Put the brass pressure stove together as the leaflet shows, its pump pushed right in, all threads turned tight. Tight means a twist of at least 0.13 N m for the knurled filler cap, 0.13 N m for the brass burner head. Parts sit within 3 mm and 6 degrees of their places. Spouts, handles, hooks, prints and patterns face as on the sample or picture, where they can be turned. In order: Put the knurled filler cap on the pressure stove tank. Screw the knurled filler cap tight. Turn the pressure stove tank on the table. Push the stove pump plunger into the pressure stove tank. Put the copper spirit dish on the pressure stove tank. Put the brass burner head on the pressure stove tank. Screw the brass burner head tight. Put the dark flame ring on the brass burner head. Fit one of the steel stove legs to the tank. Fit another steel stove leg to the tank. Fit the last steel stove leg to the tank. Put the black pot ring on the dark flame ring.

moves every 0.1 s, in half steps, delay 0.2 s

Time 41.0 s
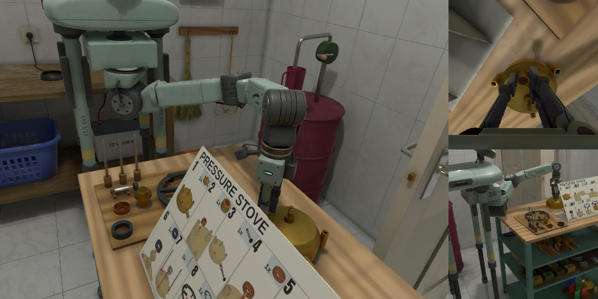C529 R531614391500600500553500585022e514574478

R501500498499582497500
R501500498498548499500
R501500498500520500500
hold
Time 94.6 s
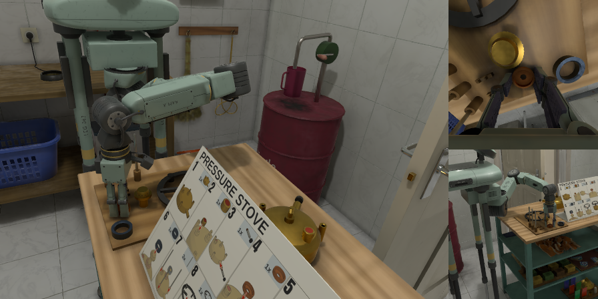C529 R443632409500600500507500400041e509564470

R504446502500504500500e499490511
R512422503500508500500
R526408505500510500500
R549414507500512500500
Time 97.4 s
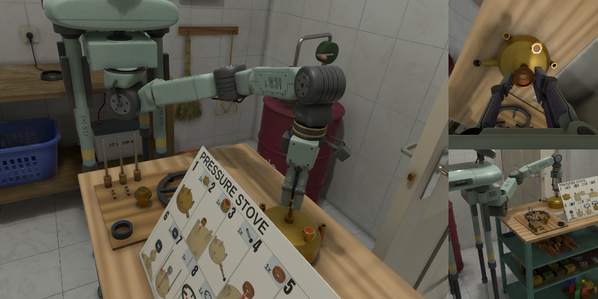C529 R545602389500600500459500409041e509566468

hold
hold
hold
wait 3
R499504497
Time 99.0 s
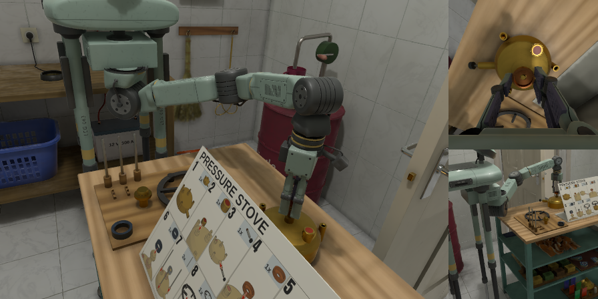C529 R545607388500600500459500409041e510568469

R500512500
R500510500
R500510500
R500512500
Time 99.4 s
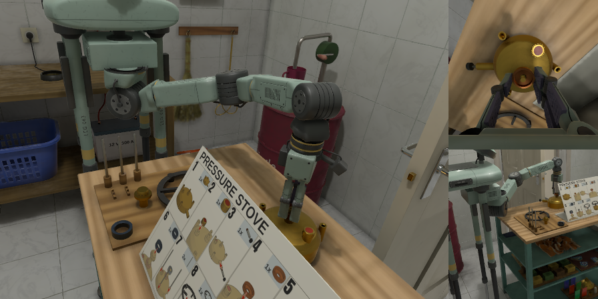C529 R545609388500600500459500409041e511569469

R500512500
R500510500
R500506500
hold
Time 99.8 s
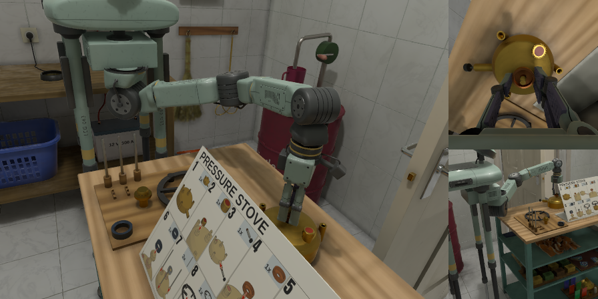C529 R545611388500600500459500409041e511571470

hold
R500504500500500500517
hold
R500502500
hold
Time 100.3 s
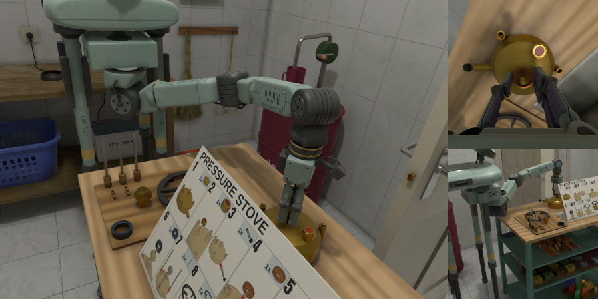C529 R545612388500600500459500409044e511571470

hold
hold
R500484500
R500458500
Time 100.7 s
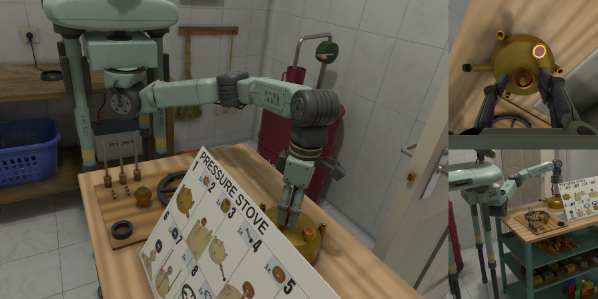C529 R545612388500600500459500409058e511571470

R484438510500494500500
R456436528500484500500
R433446546500478500500
R416466554499474502500
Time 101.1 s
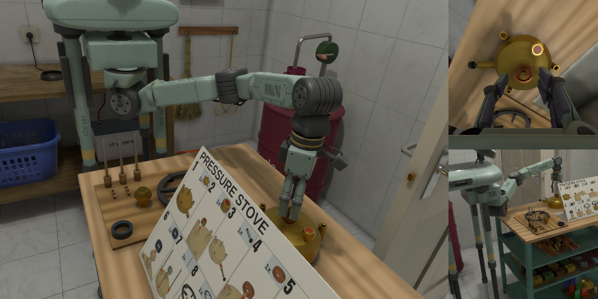C529 R543603390500600500462500407058e510565472

R407484554501474503500
R401492553501474503500
R397498547501474503500
R397502543501472503500e498490547
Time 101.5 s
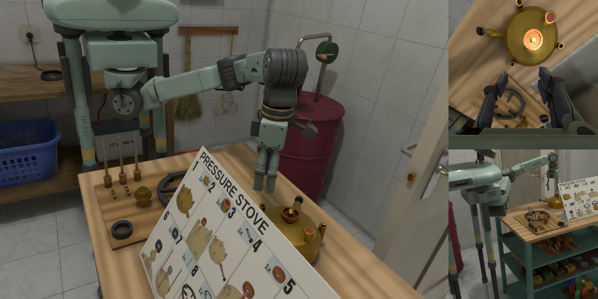C529 R525596401501600500480500402058e511561488

R394506539501472503500e497490540
R392512534501472503500
R392516530501474503500
R392518525501474503500
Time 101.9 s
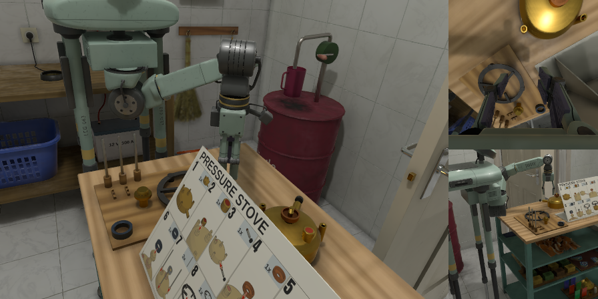C529 R503597410501600499499499400058e510558498

R392520521501474503500e492484503
R390524515501472503500e504506482
R392528510501474503500e504508471
R396532507501474503500e506512459
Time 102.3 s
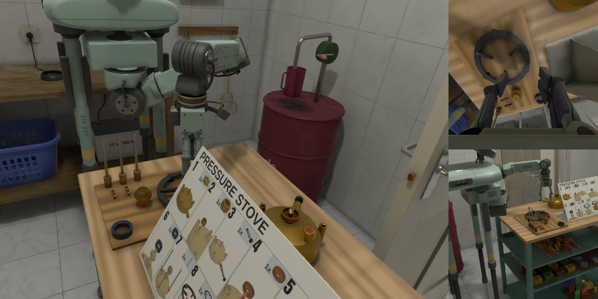C529 R480600415501600500518500402058e509555498

R408536504499476502500e505516452
R428540500499480502500e503510460
R452540500499486502500e498504471
R476530500499492502500
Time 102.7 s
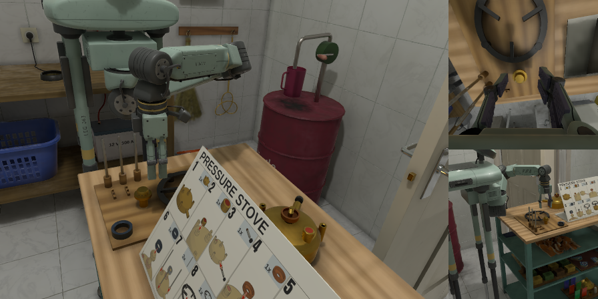C529 R460608416501600500536500407058e510557490

R491520500
hold
hold
hold
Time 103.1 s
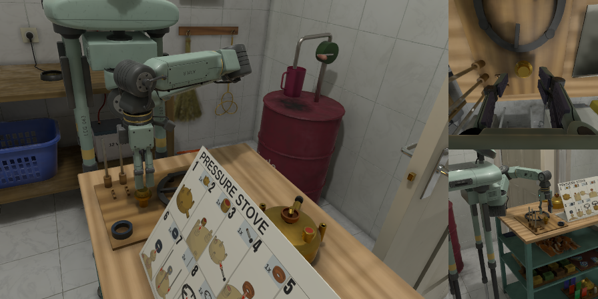C529 R455613416500600500541500409058e510557488

hold
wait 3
R500524500503500499500
R501546498
R501550498
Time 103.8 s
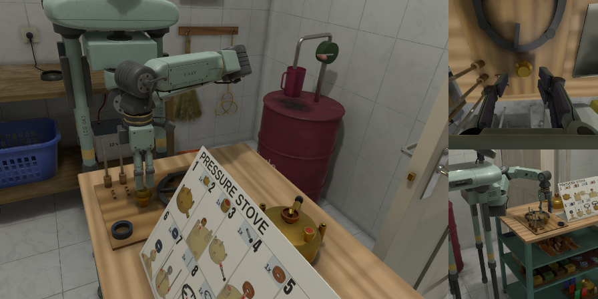C529 R455613416500600500541500409058e510558488

R500542500
R499532502
R500524500
R500514500
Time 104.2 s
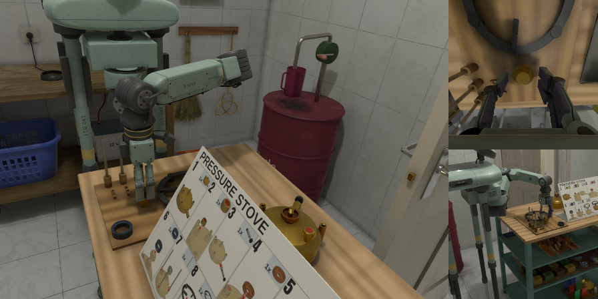C529 R455623416500600501541501409058e511560486

hold
hold
R500500500500500500460
R500500500500500500460
R500500500500500500460
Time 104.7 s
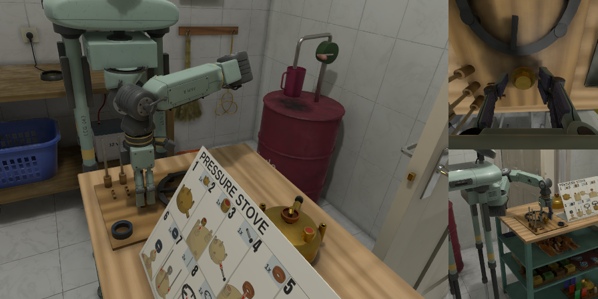C529 R455626416500600501541500409058e511561486

R500500500500500500460
R500500500500500500460
R500500500500500500490
R500500500500500500490
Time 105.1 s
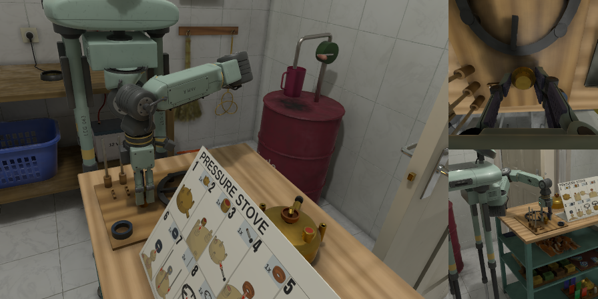C529 R455626416500600501541501409043e511561486

R500500500500500500490
R500496500
R506472501500496500500
R518446499500488500500e494484517
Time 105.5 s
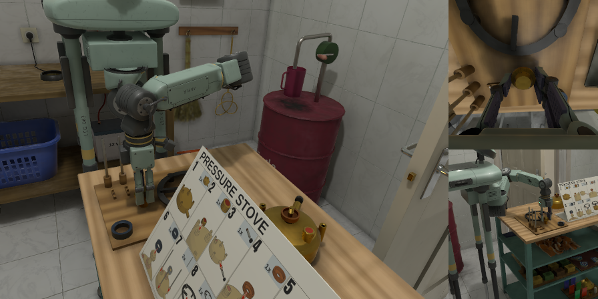C529 R455626416500600501541501409043e511561486

R543432498500478500500e494480532
R568428496500470500500e492478541
R585432493500466500500e492480541
R592440492500464500500
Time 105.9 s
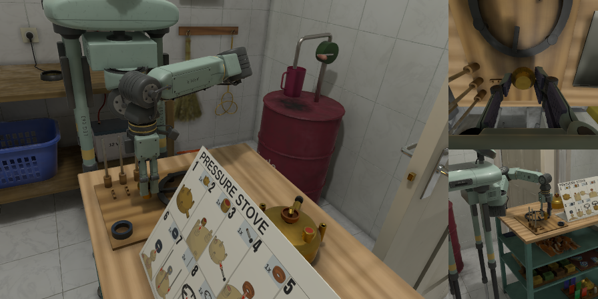C529 R462614415500600500551500414043e510557493

R596446487501464498500
R598448483501466498500
R601452481501466498500
R599456477501466498500
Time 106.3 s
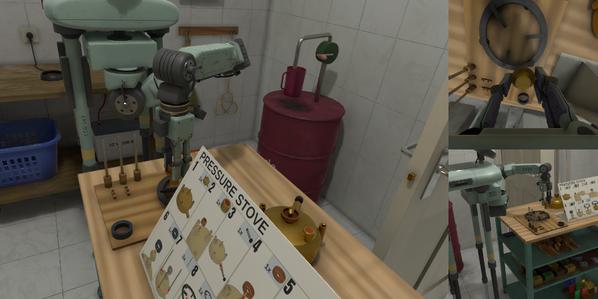C529 R481602413500600501571501430043e508553498

R601458472499464497500
R600464469499464497500e495492472
R602470465499466497500
R603474462501466498500
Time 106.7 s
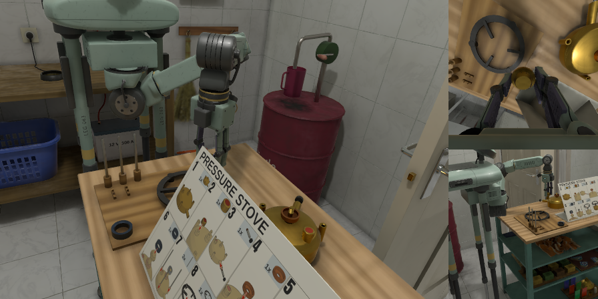C529 R503592408499600501587501450043e507550495

R604482455501464498500
R599490453499466497500
R599502448499466497500
R594516449499466497500
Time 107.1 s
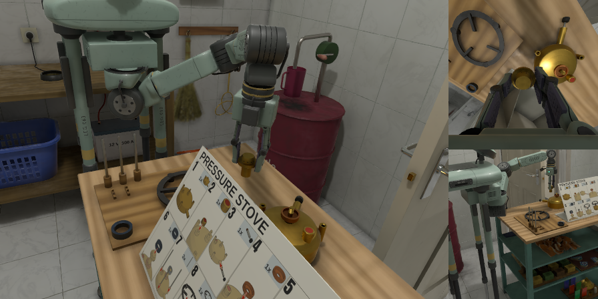C529 R524587400499600501597502474043e506550482

R576530454499472497500
R552538464499480497500
R530534478500488496500
R514526489499494497500
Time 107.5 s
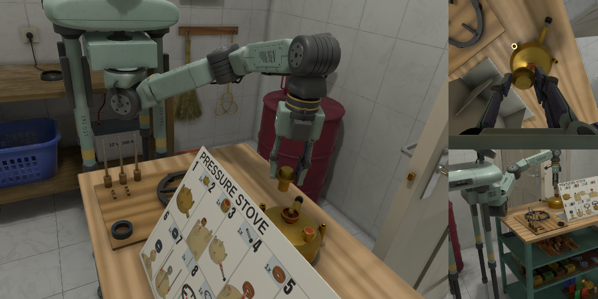C529 R542591391498600501600502496043e504556467

R504516495
hold
hold
hold
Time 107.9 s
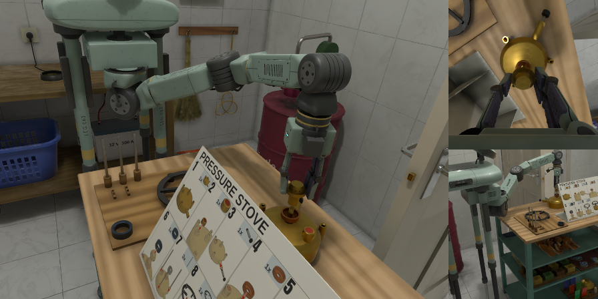C529 R545596389499600501600501501043e505558466

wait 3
R500502500
R500506500
R500510500501500498500
R500512500
R500512500
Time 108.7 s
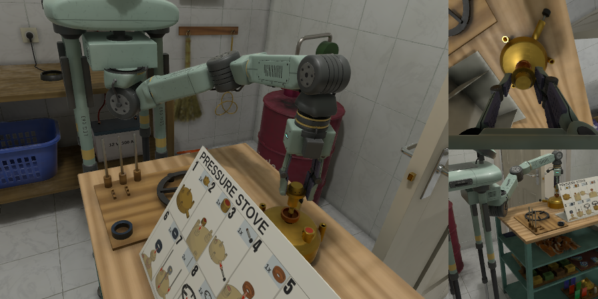C529 R545596388500600500600500501043e505558466

R500510500
R500510500
R500512500
R500510500
